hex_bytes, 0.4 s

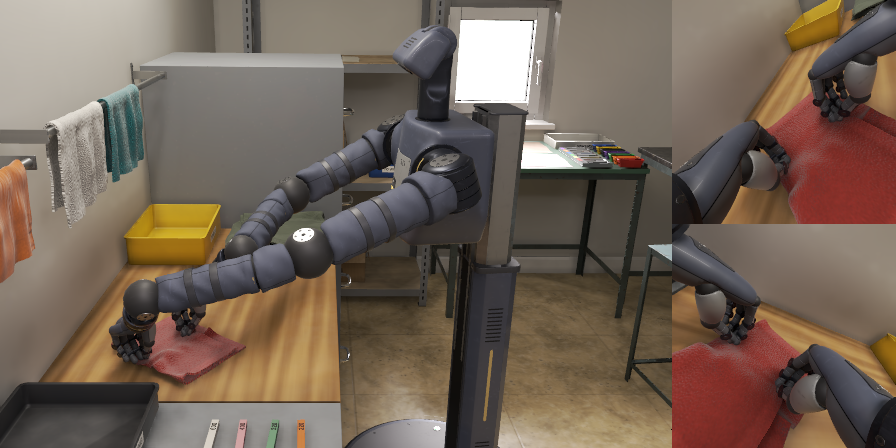R -320 711 1300, -10 98 -16, -96 -5 28, 0, tips 16 47 121, 21 55 124, 4 55 124, -13 54 122, -28 54 109. L -385 713 1203, 9 98 15, 67 6 -74, 0, tips 12 -49 120, 16 -55 125, 4 -55 123, -12 -52 121, -27 -54 110. Base. Camera 731, 0 33 94, 100 -1 0

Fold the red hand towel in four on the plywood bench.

8108087E37F18077EFFFF8008008008008008007FF7F18038008008008007F48008147D07CE81B7FE811FFF7CE9428CC81775986A7FA77D83C8008367FE800847800800800800
